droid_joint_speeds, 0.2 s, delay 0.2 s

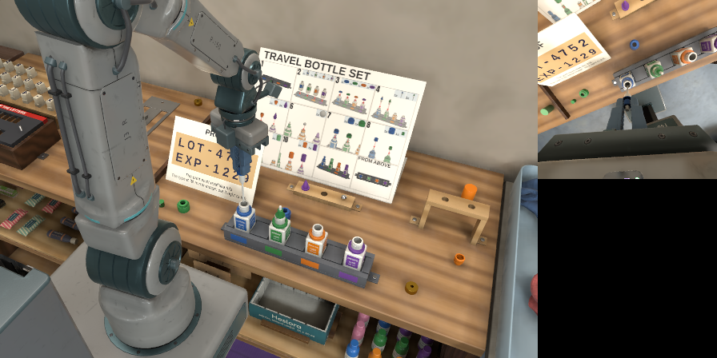R joints -7 -1 -10 136 0 44 15, 365 -18 212, 1 0 -100, -31 -95 0, 11. Torso joints 526. Base. Camera -251 -364 832, 66 31 -68, 42 -91 0

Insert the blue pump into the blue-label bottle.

[0.04, 0.31, -0.01, 0.16, 0.13, -0.46, -0.15, 0.93, 0.000, 0.000, 0.000, 0.00]
